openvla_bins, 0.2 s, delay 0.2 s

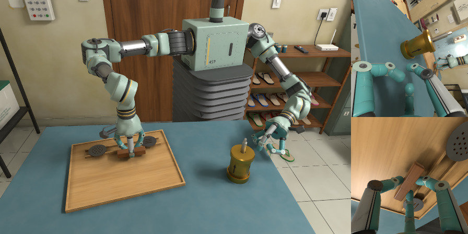R -160 117 842, -1 83 55, -24 -54 81, 30, tips 0 -23 146, 19 12 146, -20 12 145. L 300 110 831, -72 61 -32, -25 -66 -71, 9, tips 0 0 146, 16 -9 108, -16 -10 109. Base. Camera 1402, 1 -83 -55

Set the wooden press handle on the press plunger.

166 114 109 128 128 128 26 128 128 128 128 128 128 128 128 128 128 128 128 128 128 128 17 128 128 128 128 128 128 128 128 128 128 128 128
